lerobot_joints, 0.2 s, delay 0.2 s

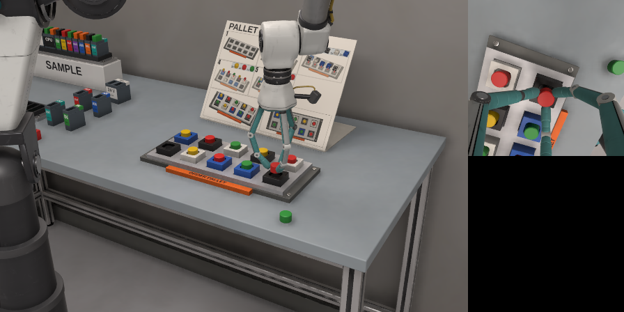R joints -5 115 -52 110 -74 30 47, 238 -536 63, 0 0 -100, -67 74 0, 21, tips 0 -17 199, 14 8 199, -15 9 199. Torso joints 454. Base. Camera -913 -324 675, 89 -9 -45, -11 -99 -2
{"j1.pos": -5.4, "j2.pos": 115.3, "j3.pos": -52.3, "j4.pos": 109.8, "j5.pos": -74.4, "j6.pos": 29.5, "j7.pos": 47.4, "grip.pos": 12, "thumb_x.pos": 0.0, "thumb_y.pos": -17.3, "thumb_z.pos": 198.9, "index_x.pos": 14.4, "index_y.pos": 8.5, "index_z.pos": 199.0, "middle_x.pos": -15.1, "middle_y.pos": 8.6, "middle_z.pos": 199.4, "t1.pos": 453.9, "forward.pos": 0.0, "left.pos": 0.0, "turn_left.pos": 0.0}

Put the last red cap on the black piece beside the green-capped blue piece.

{"j1.pos": -6.4, "j2.pos": 114.1, "j3.pos": -51.4, "j4.pos": 109.0, "j5.pos": -75.5, "j6.pos": 29.5, "j7.pos": 48.2, "grip.pos": 4, "thumb_x.pos": 0.0, "thumb_y.pos": -10.7, "thumb_z.pos": 197.0, "index_x.pos": 6.4, "index_y.pos": 3.5, "index_z.pos": 196.0, "middle_x.pos": -4.6, "middle_y.pos": 3.2, "middle_z.pos": 195.4, "t1.pos": 453.9, "forward.pos": 0.0, "left.pos": -0.1, "turn_left.pos": 0.0}
